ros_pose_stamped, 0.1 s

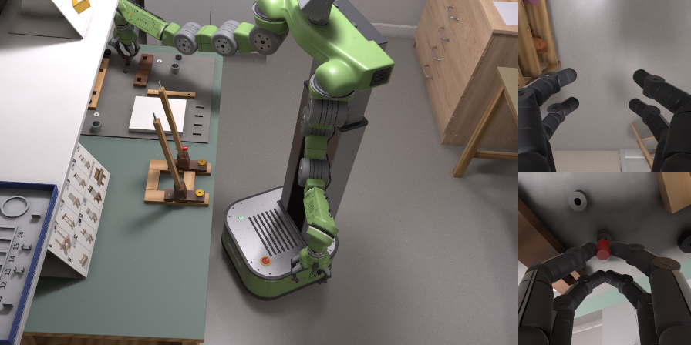R 447 -690 51, -11 -8 -99, 56 -83 0, 11, tips 18 -14 146, 18 12 146, -18 6 146, -18 -5 147. L 241 502 -12, 0 0 -100, -88 47 0, 59, tips 19 38 146, 18 -38 146, -18 -38 146, -18 38 146. Base. Camera 945 1208 1579, -36 -55 -76, -89 44 10
right_pose: {position: {x: 0.4468, y: -0.6900, z: 0.0509}, orientation: {x: 0.955, y: 0.289, z: -0.066, w: 0.020}}
right_gripper: {position: 0.0106}
right_thumb: {thumb_x: 0.0180, thumb_y: -0.0145, thumb_z: 0.1461}
right_index: {index_x: 0.0184, index_y: 0.0122, index_z: 0.1458}
right_middle: {middle_x: -0.0184, middle_y: 0.0055, middle_z: 0.1462}
right_ring: {ring_x: -0.0184, ring_y: -0.0051, ring_z: 0.1465}
left_pose: {position: {x: 0.2409, y: 0.5020, z: -0.0122}, orientation: {x: 0.516, y: -0.857, z: 0.000, w: 0.002}}
left_gripper: {position: 0.0595}
left_thumb: {thumb_x: 0.0188, thumb_y: 0.0377, thumb_z: 0.1464}
left_index: {index_x: 0.0184, index_y: -0.0378, index_z: 0.1464}
left_middle: {middle_x: -0.0184, middle_y: -0.0383, middle_z: 0.1464}
left_ring: {ring_x: -0.0184, ring_y: 0.0376, ring_z: 0.1463}
base: {forward: 0.0000, left: 0.0000, turn_left: 0.000}

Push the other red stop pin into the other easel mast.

right_pose: {position: {x: 0.4488, y: -0.6883, z: 0.0705}, orientation: {x: 0.955, y: 0.289, z: -0.067, w: 0.025}}
right_gripper: {position: 0.0000}
right_thumb: {thumb_x: 0.0180, thumb_y: -0.0041, thumb_z: 0.1421}
right_index: {index_x: 0.0184, index_y: -0.0024, index_z: 0.1393}
right_middle: {middle_x: -0.0184, middle_y: -0.0105, middle_z: 0.1380}
right_ring: {ring_x: -0.0184, ring_y: 0.0110, ring_z: 0.1382}
left_pose: {position: {x: 0.2409, y: 0.5020, z: -0.0122}, orientation: {x: 0.516, y: -0.857, z: 0.001, w: 0.002}}
left_gripper: {position: 0.0599}
left_thumb: {thumb_x: 0.0188, thumb_y: 0.0379, thumb_z: 0.1465}
left_index: {index_x: 0.0184, index_y: -0.0386, index_z: 0.1465}
left_middle: {middle_x: -0.0184, middle_y: -0.0387, middle_z: 0.1465}
left_ring: {ring_x: -0.0184, ring_y: 0.0383, ring_z: 0.1465}
base: {forward: 0.0000, left: -0.0001, turn_left: 0.000}
